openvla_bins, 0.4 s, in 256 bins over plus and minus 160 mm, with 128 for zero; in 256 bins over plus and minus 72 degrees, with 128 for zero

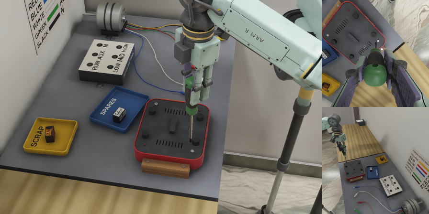R 72 -38 979, -1 73 68, 57 56 -60, 31. Base. Camera 886, 0 -73 -68

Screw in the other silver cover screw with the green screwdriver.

117 112 141 128 78 80 2 128 128 128
